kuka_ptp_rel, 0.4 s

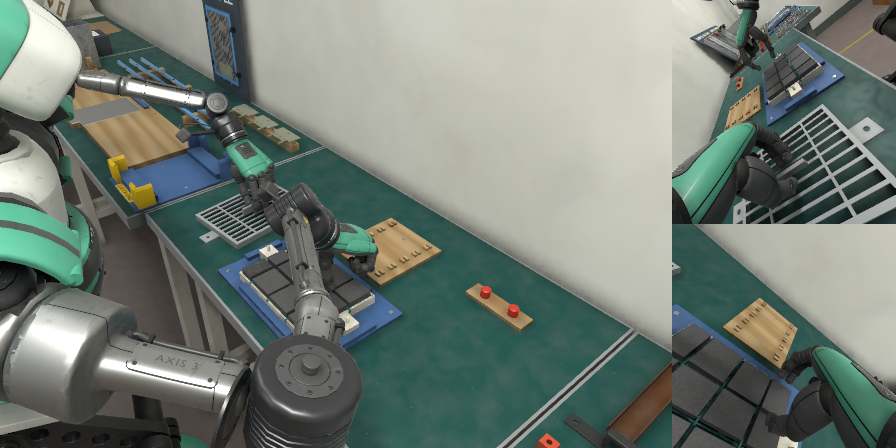R joints 85 39 -87 115 43 -72 68, 500 -24 65, 2 1 -100, 97 26 2, 48, tips 15 15 124, 24 77 125, 7 78 125, -10 41 64, -21 39 57. L joints 82 87 -90 105 123 -53 -69, 431 322 31, 1 -5 -100, -35 94 -6, 19, tips 15 -30 125, 24 -64 125, 7 -64 126, -10 -40 66, -22 -39 60. Torso joints 213. Base. Camera 215 -658 670, 32 75 -58, 92 -40 -2

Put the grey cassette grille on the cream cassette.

R: PTP_REL {A1 1.37, A2 0.67, A3 1.83, A4 -17.69, A5 8.84, A6 10.58, A7 -16.70}
R: GRIP(47.3)
R: SET_ring({ring_x 0.0, ring_y -1.0, ring_z 0.7})
R: SET_little({little_x -0.5, little_y -0.1, little_z 1.6})
L: PTP_REL {A1 0.06, A2 0.09, A3 0.05, A4 0.07, A5 0.02, A6 -0.06, A7 0.02}
L: GRIP(19.4)
